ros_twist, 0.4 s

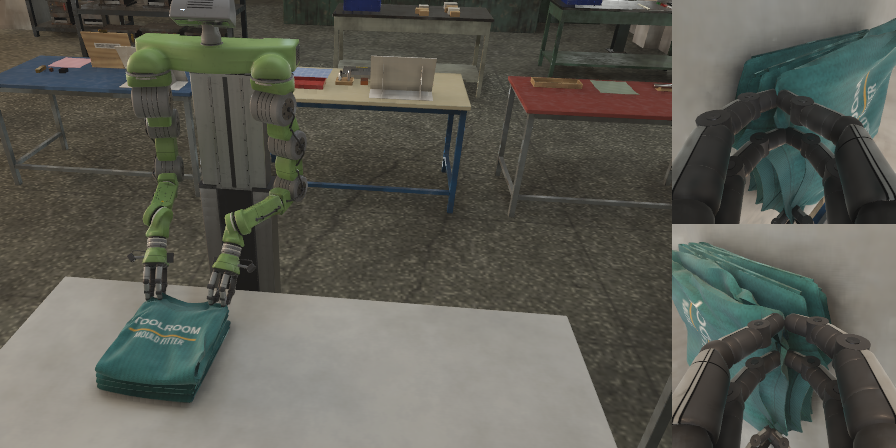R 451 -120 77, 69 12 -72, -71 -13 -70, 0, tips 19 -7 148, 18 8 147, -18 6 148, -18 -9 148. L 457 83 78, 68 -12 -72, 71 -12 69, 0, tips 19 0 145, 18 -10 148, -18 -3 145, -18 6 147. Base. Camera 1747 578 1160, -85 -9 -51, -11 99 1

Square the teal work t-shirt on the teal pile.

right_twist: {linear: {x: -0.014, y: -0.009, z: 0.000}, angular: {x: -0.02, y: 0.04, z: -0.07}}
right_gripper: {position: 0.000}
right_thumb: {thumb_x: 0.000, thumb_y: 0.000, thumb_z: 0.000}
right_index: {index_x: 0.000, index_y: 0.000, index_z: 0.000}
right_middle: {middle_x: 0.000, middle_y: 0.000, middle_z: 0.000}
right_ring: {ring_x: 0.000, ring_y: 0.000, ring_z: 0.000}
left_twist: {linear: {x: -0.017, y: -0.004, z: -0.003}, angular: {x: 0.00, y: 0.00, z: 0.00}}
left_gripper: {position: 0.000}
left_thumb: {thumb_x: 0.000, thumb_y: 0.000, thumb_z: 0.000}
left_index: {index_x: 0.000, index_y: 0.000, index_z: 0.000}
left_middle: {middle_x: 0.000, middle_y: 0.000, middle_z: 0.000}
left_ring: {ring_x: 0.000, ring_y: 0.000, ring_z: 0.000}
cmd_vel: {linear: {x: 0.000, y: 0.000}, angular: {z: 0.000}}
